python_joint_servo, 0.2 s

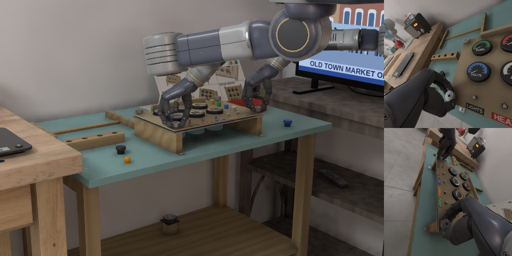R joints 43 76 -90 71 100 -56 -41, 576 -159 92, 0 0 -100, 47 88 0, 17, tips 13 29 124, 24 61 126, 7 61 125, -10 40 60, -21 39 54. L joints 25 78 -95 82 42 -91 102, 577 160 91, -1 1 -100, -73 -69 0, 17, tips 17 -30 124, 24 -61 125, 6 -62 125, -10 -41 60, -21 -40 54. Torso joints 572. Base. Camera -641 1024 500, 77 -58 -27, -60 -80 1
right.servo_j([0.757, 1.324, -1.566, 1.244, 1.740, -0.976, -0.721])
right.gripper.move(0.017)
right.move_thumb(0.013, 0.029, 0.124)
right.move_index(0.024, 0.061, 0.126)
right.move_middle(0.007, 0.061, 0.125)
right.move_ring(-0.010, 0.040, 0.060)
right.move_little(-0.021, 0.039, 0.054)
left.servo_j([0.445, 1.357, -1.658, 1.424, 0.738, -1.593, 1.784])
left.gripper.move(0.017)
left.move_thumb(0.017, -0.030, 0.124)
left.move_index(0.024, -0.061, 0.125)
left.move_middle(0.006, -0.062, 0.125)
left.move_ring(-0.010, -0.041, 0.060)
left.move_little(-0.021, -0.040, 0.054)
torso.move(0.572)
base.move(0.000, 0.000, 0.000)

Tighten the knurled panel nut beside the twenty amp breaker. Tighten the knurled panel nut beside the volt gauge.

right.servo_j([0.809, 1.379, -1.677, 1.410, 1.503, -0.801, -0.180])
right.gripper.move(0.002)
right.move_thumb(0.019, 0.047, 0.119)
right.move_index(0.022, 0.049, 0.122)
right.move_middle(0.006, 0.052, 0.121)
right.move_ring(-0.010, 0.041, 0.057)
right.move_little(-0.021, 0.040, 0.052)
left.servo_j([0.570, 1.375, -1.704, 1.536, 0.723, -1.378, 1.546])
left.gripper.move(0.002)
left.move_thumb(0.016, -0.047, 0.118)
left.move_index(0.023, -0.053, 0.122)
left.move_middle(0.006, -0.054, 0.122)
left.move_ring(-0.010, -0.042, 0.058)
left.move_little(-0.021, -0.041, 0.053)
torso.move(0.573)
